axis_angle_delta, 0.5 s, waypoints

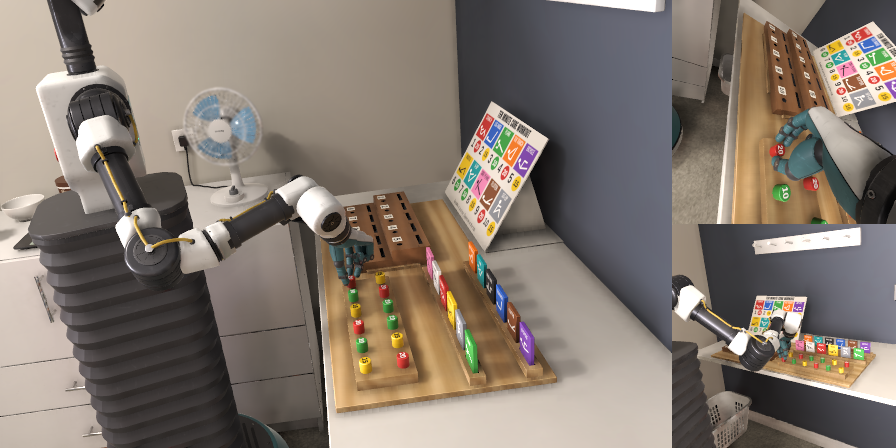R 438 -375 961, 0 0 -100, 70 71 0, 22, tips 15 28 124, 24 64 126, 6 65 125, -10 40 66, -22 39 60. Base. Camera 122 -1472 1574, 24 89 -39, 94 -31 -12

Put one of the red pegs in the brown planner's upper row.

position: 0.0 0.0 -0.7; rotation: -0.90 -0.29 -0.34 0.1; gripper: 0.1; thumb: 0.0 0.4 -0.1; index: 0.0 -0.6 -0.1; middle: 0.0 -0.5 -0.1; ring: 0.0 0.0 0.0; little: 0.0 0.0 0.0
base: 0.0 0.0 0.0
